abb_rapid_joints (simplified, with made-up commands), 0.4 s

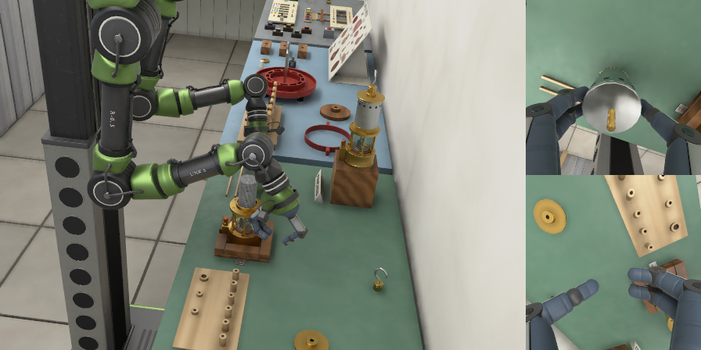R joints -2 -13 129 -16 -79 -158, 422 -236 1021, 0 0 -100, -93 37 0, 34, tips 0 -26 130, 12 25 130, -12 25 131. L joints 16 -22 124 40 -97 100, 331 219 948, 0 0 -100, 32 -95 0, 60, tips 0 38 145, 12 -39 147, -12 -39 147. Torso joints 759. Base. Camera 420 -1333 1901, -3 84 -54, 99 9 8
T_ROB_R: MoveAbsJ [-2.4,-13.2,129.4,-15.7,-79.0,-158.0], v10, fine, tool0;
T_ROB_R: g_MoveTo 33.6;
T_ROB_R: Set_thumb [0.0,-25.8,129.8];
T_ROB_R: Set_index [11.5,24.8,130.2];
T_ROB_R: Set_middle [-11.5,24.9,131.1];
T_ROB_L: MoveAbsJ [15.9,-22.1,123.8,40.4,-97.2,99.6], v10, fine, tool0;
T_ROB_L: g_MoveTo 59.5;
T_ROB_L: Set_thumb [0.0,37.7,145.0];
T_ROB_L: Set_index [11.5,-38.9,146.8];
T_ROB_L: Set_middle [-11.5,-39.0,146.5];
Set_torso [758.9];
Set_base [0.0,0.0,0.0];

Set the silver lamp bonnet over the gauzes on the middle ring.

T_ROB_R: g_MoveTo 32.9;
T_ROB_R: Set_index [11.5,24.3,129.6];
T_ROB_R: Set_middle [-11.5,25.0,131.2];
T_ROB_L: MoveAbsJ [6.4,-18.0,134.1,40.1,-102.4,115.9], v200, fine, tool0;
T_ROB_L: g_MoveTo 44.7;
T_ROB_L: Set_thumb [0.0,15.3,140.1];
T_ROB_L: Set_index [11.5,-20.0,143.7];
T_ROB_L: Set_middle [-11.5,-20.1,143.5];
Set_base [0.1,0.0,0.0];
